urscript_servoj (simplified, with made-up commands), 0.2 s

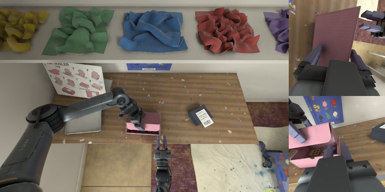R joints -26 15 -61 82 70 21 26, 246 -109 127, 99 -2 -13, -2 -100 -2, 30. L joints 53 26 -88 90 -62 -10 54, 346 11 147, -23 -37 -90, -97 6 22, 93. Torso joints 730. Base. Camera 216 0 937, 36 0 -93, 0 -100 0
right: servoj([-0.4473, 0.2612, -1.0717, 1.4235, 1.2238, 0.3579, 0.4476])
right: rq_move(174)
left: servoj([0.9286, 0.4486, -1.5398, 1.5767, -1.0857, -0.1675, 0.9415])
left: rq_move(4)
set_torso([0.730])
set_base([0.000, 0.000, 0.0000])

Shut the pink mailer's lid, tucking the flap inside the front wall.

right: servoj([-0.4644, 0.2683, -1.0728, 1.4363, 1.2328, 0.3706, 0.4457])
left: servoj([0.8987, 0.4757, -1.5620, 1.6371, -1.0093, -0.2754, 0.9146])
left: rq_move(5)
set_base([0.000, 0.000, -0.0003])
